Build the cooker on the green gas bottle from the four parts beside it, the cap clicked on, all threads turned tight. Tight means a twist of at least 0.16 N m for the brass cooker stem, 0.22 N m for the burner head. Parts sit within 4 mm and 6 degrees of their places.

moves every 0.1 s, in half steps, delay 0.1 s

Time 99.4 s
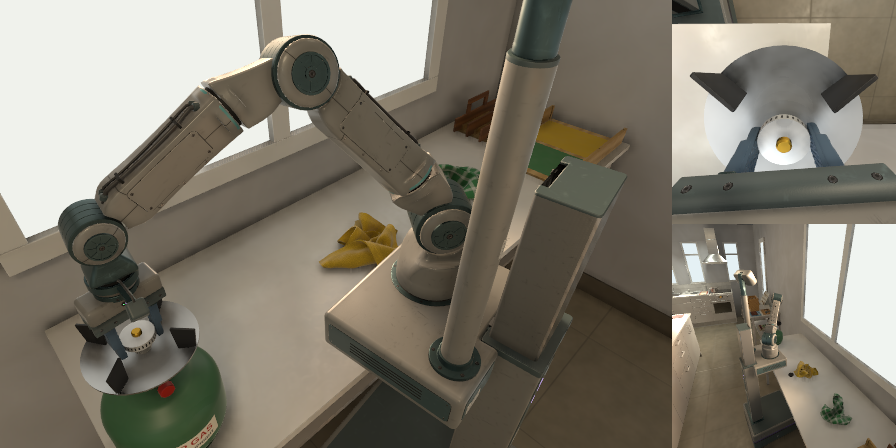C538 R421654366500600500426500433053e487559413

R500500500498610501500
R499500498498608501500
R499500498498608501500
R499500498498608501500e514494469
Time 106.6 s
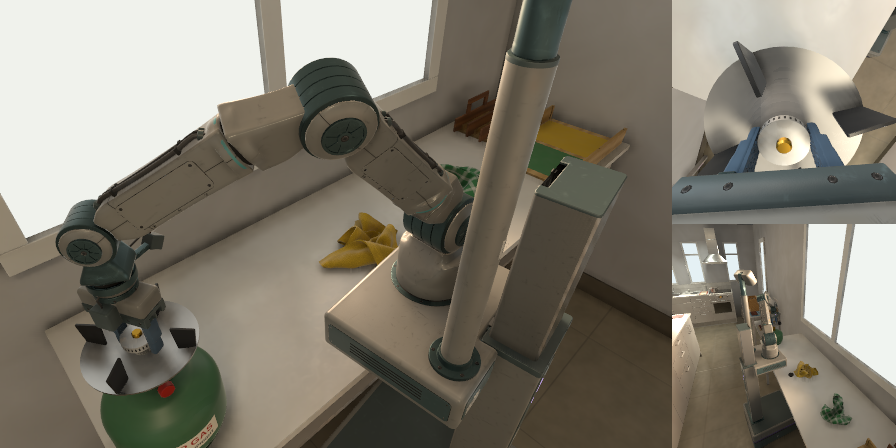C538 R421655366501600500592499462053e499559383

R499500498501554502500
R499500498501534502500
hold
R501500502
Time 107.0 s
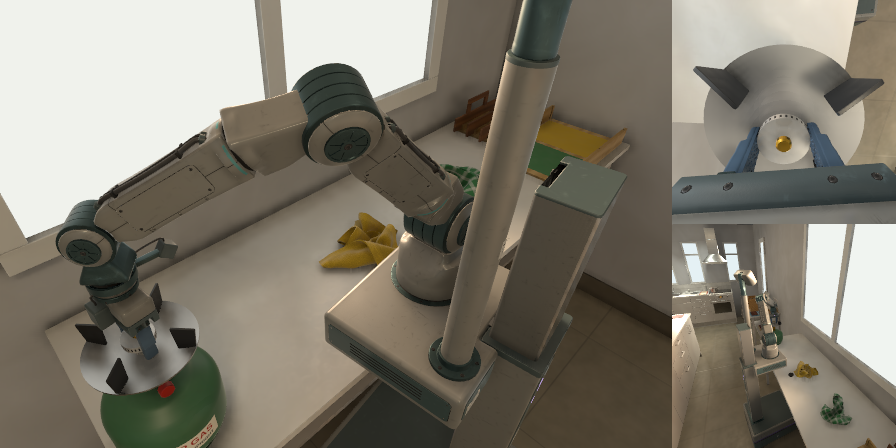C538 R421655366500600500577500436053e500560380

hold
R501500502500504500511
hold
hold
hold
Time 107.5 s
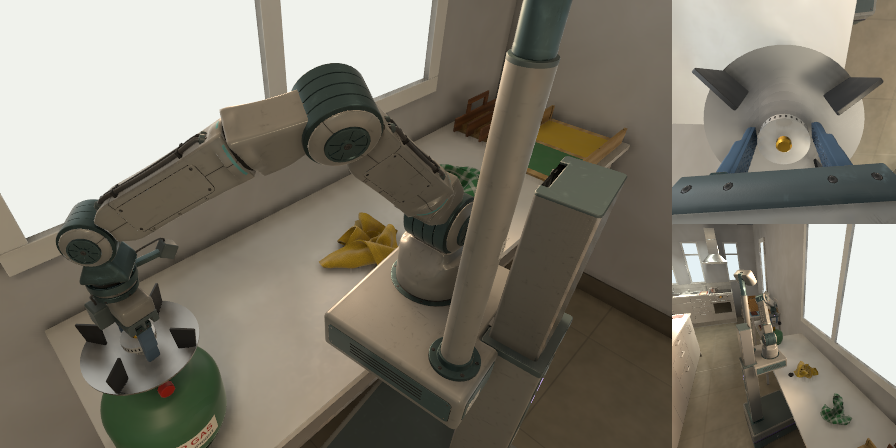C538 R421655366500600500576499435064e500560380

hold
hold
R500478500
R500454500
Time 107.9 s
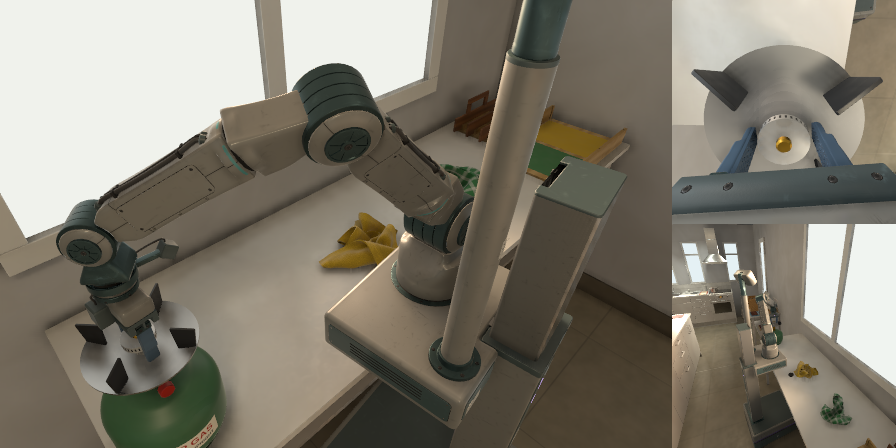C538 R421655366500600500576500435064e500560380

R501430502
R503422501
R500430500
R501448502
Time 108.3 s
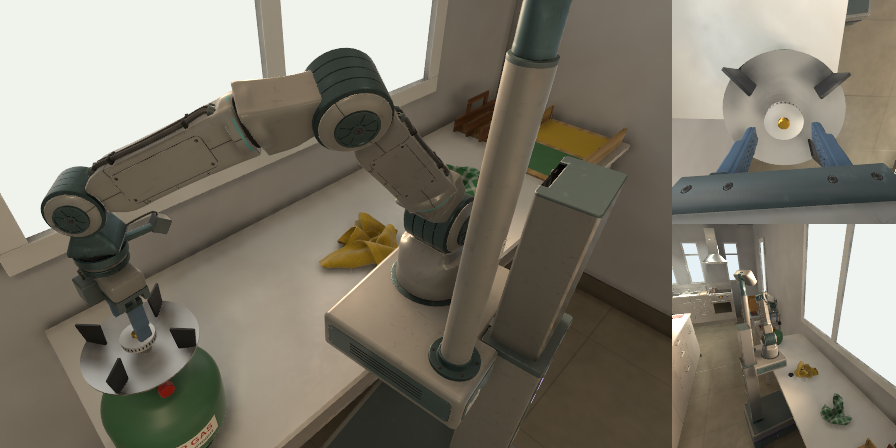C538 R421640366500600500576500435064e503557382

R501466502
R500478500
hold
R500496500
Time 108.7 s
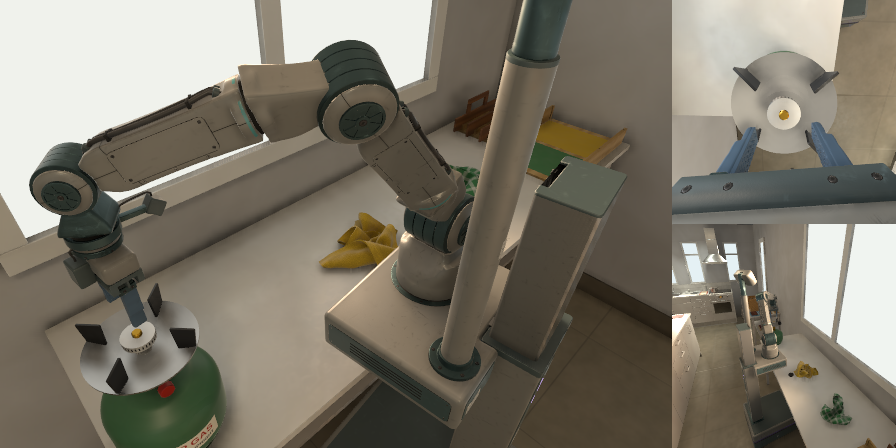C538 R421634366500600500576500435064e505555384

hold
hold
B499500500
B492500500
B479500500
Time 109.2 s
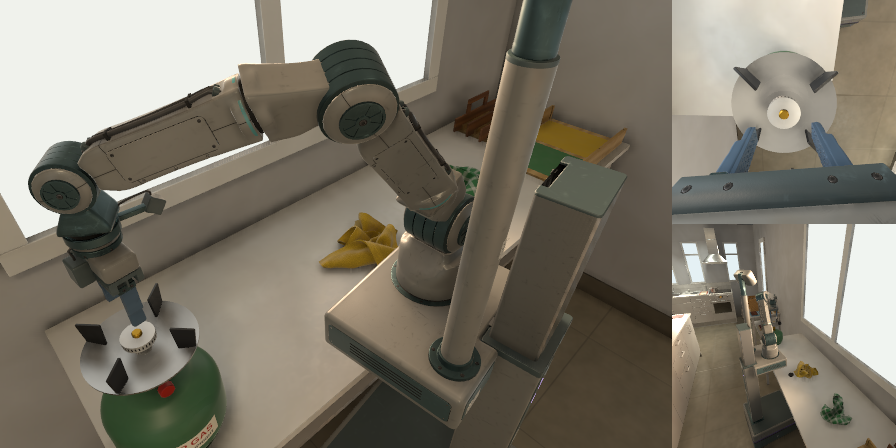C538 R421633366500600500576500435064e505555384

B464500498
R506498494501500502500 B451501492
B442501491
R501500502 B438502492
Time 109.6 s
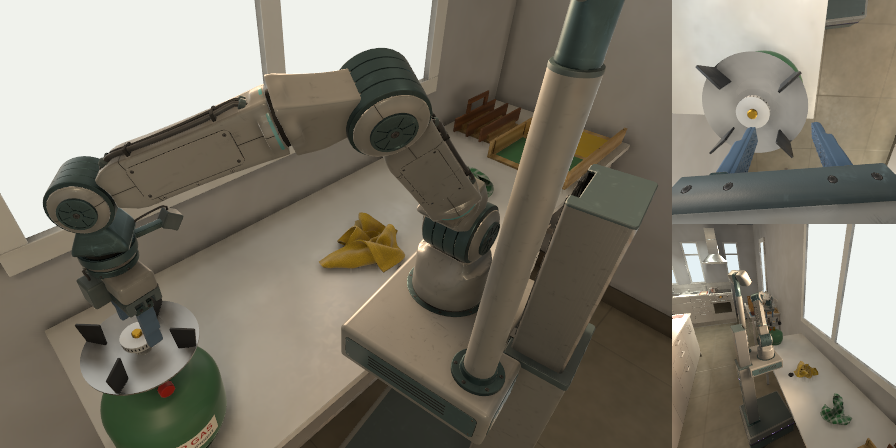C538 R432634356500600500577500436064e516555375

B439502494
B444502495
B454502497
B466502498
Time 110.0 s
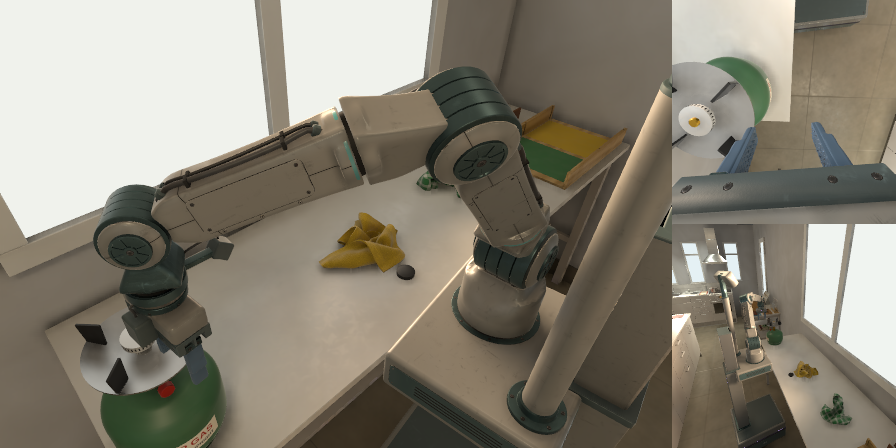C538 R451634341500600500576500435064e535555359

B481502499
hold
hold
hold
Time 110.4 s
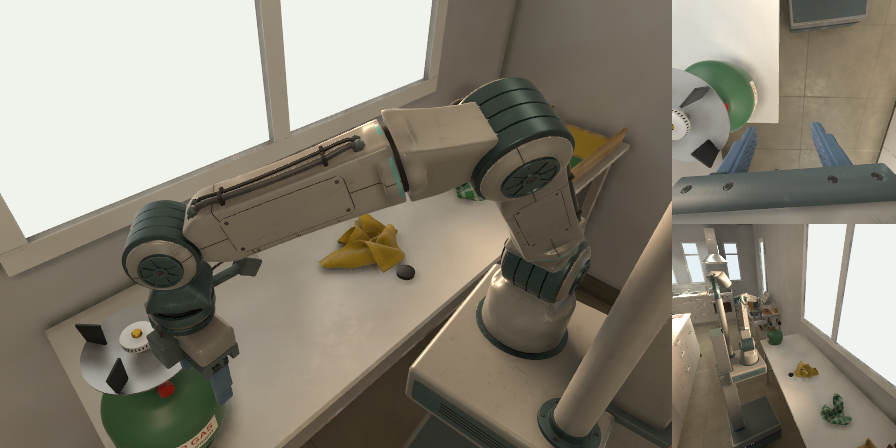C538 R458634336500600500576500435064e542555354

hold
hold
hold
hold
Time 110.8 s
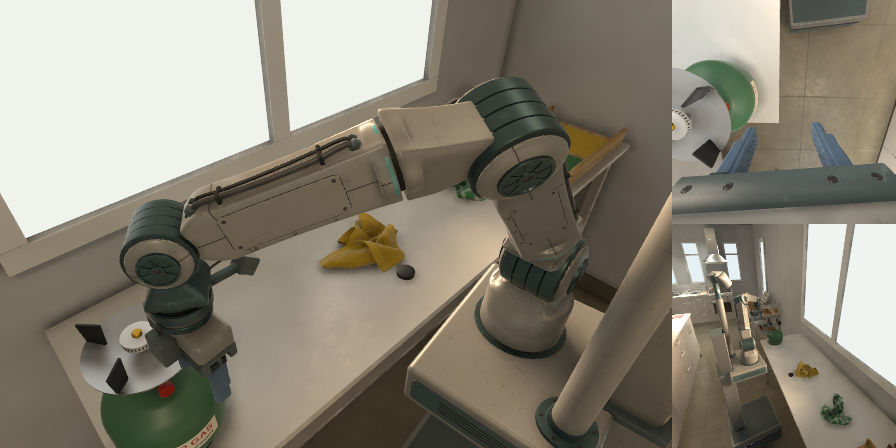C538 R458634336500600500576500435064e542555354

hold
R501496502500502500516 B500500500
R500492507
R499492519500506500500
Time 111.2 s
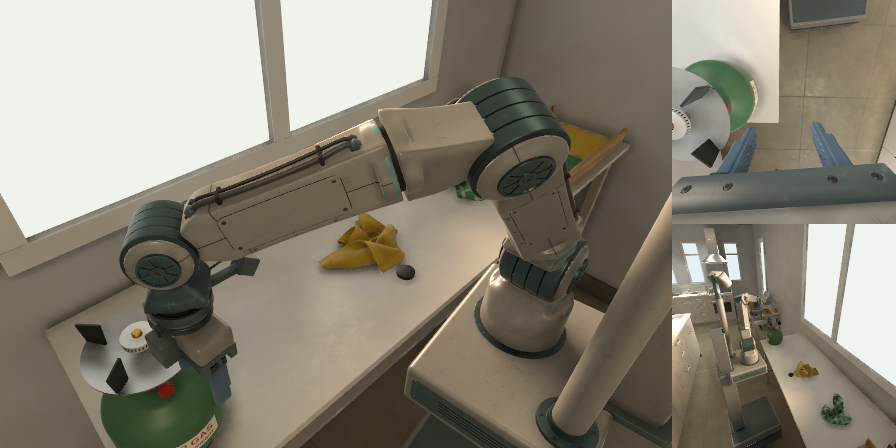C538 R458633336500600500576500435068e542555354

R501496534500510500500
R504504567500520500500
R504514599500530500500
R507524616500534500500
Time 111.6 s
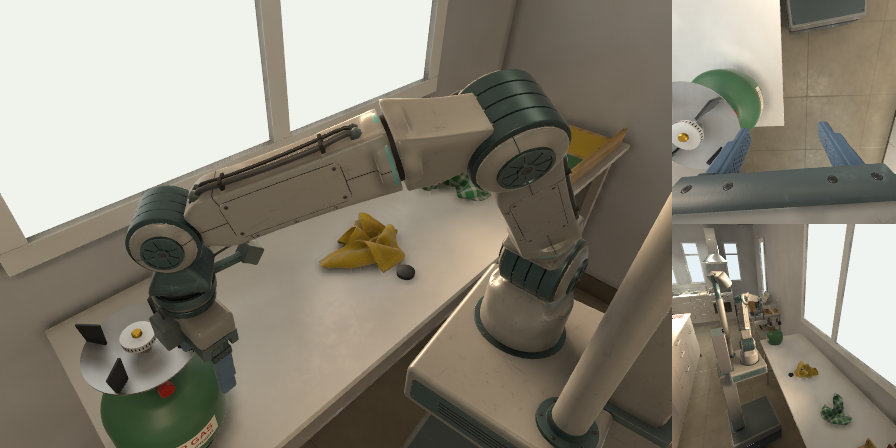C538 R458633343500600500570500429080e543553356

R511528616500534500500
R515532611500534500500
R519536609500536500500
R523538609500536500500
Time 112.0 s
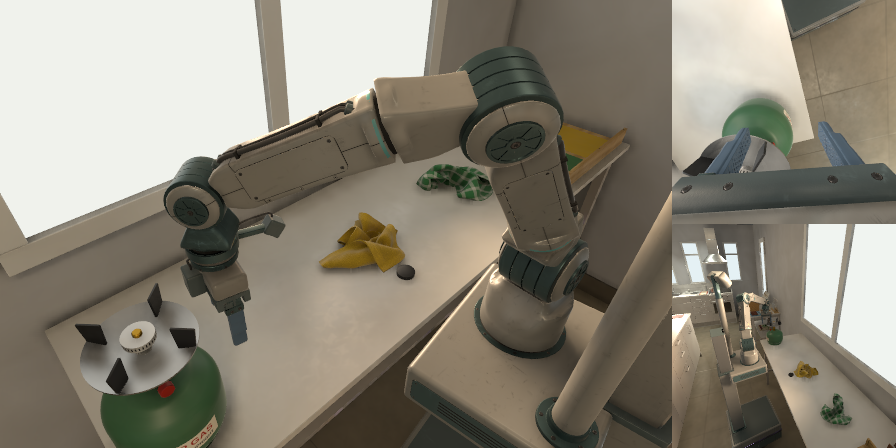C538 R460638367500600500551500414080e543550363

R527540607500534500500
R531542607500534500500
R535542605500534500500
R540544602500534500500
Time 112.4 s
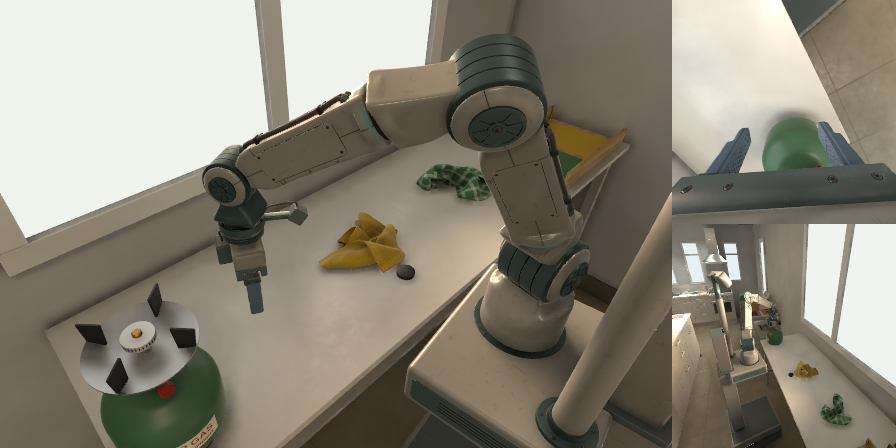C538 R465647389500600500527500404080e542549369

R544544597500534500500e485504518
R548546597502536499500
R551548593502536499500
R557550592500534500500
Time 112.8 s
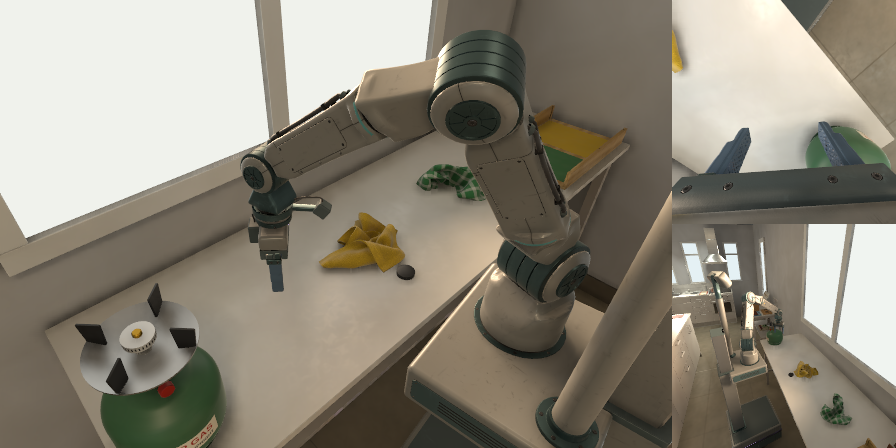C538 R474656410500600500502500400080e539550374

R561550590500534500500
R565550585500534500500
R566550580502534499500
R570550578502534499500
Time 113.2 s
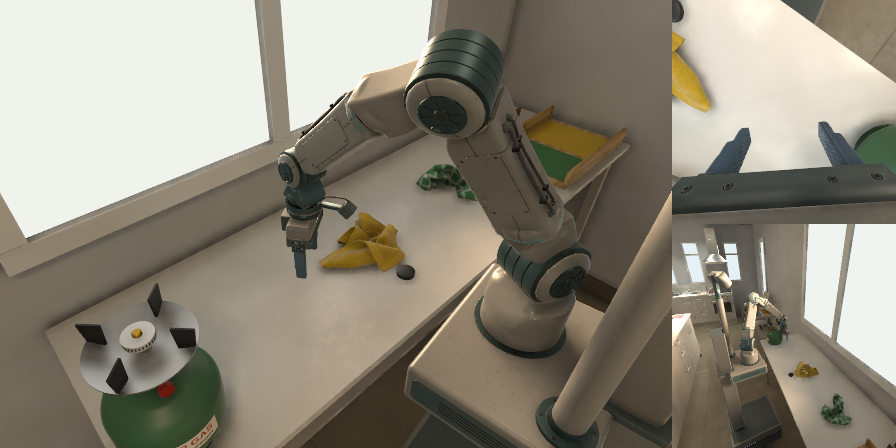C538 R486667429500600499477499403080e534551381

R573552576501534502500
R578552573501534502500
R581552569500536500500
R582554563500536500500
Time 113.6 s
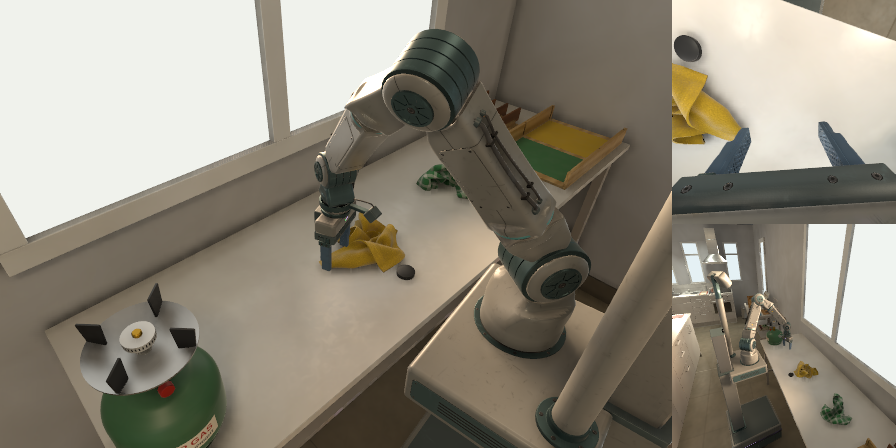C538 R502678444499600500454500411080e529554391

R583556561502534499500
R587556559502534499500
R587556556500534500500
R589558551500534500500
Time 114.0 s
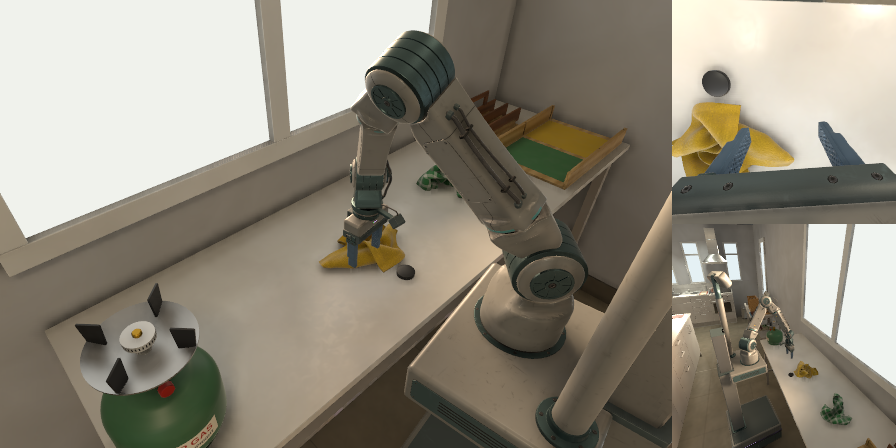C538 R519689457500600500433500426080e525559406

R590560548500534500500
R587564543500534500500
R580566539500534500500
R560558528500526500500
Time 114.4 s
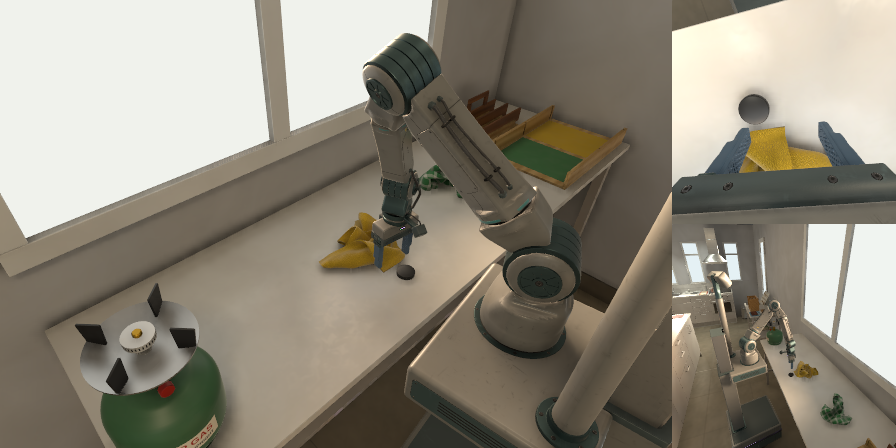C538 R537702467500600500417500445080e526565427

R534544515500518500500
R513526506
R504512502502504499500
hold
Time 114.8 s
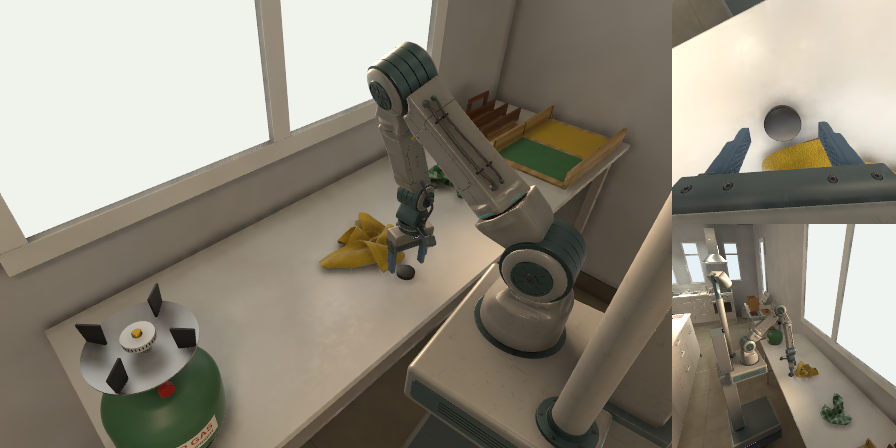C538 R546712471500600500410500457080e528572440

hold
hold
hold
R501512497e494510506
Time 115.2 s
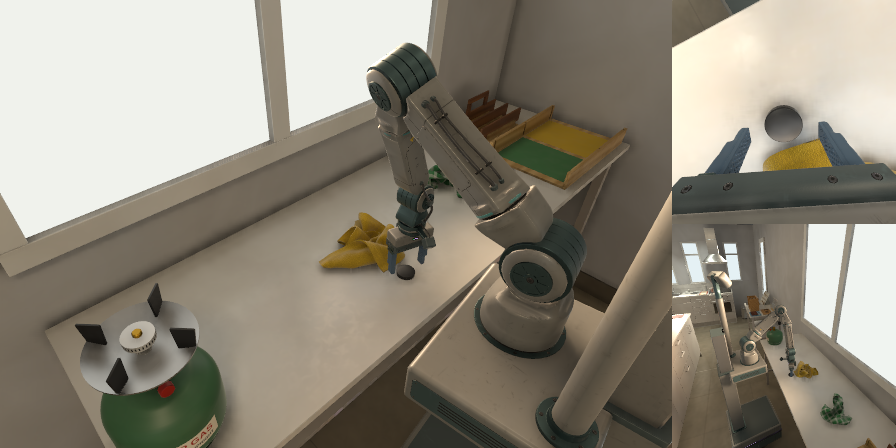C538 R546712471500600500409500458080e528573441

R501522497
R500526500
R501520502
R500514500
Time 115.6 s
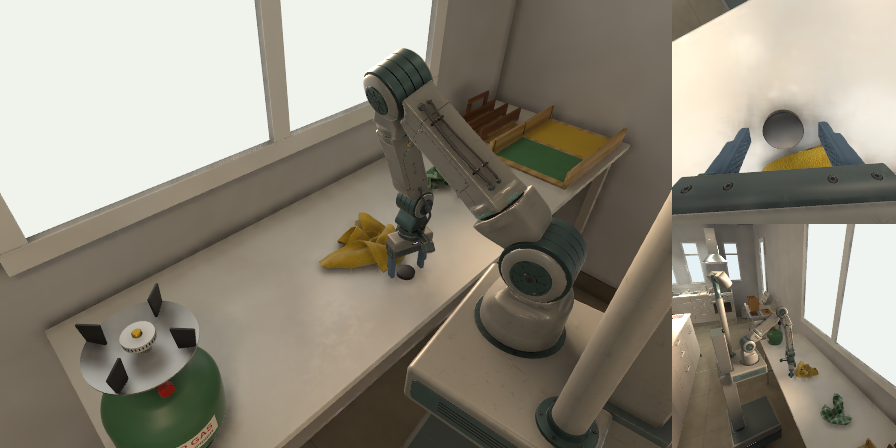C538 R546716471500600500409500458080e527575443

hold
R498502501
hold
R500500500500500500460
R500500500500500500460
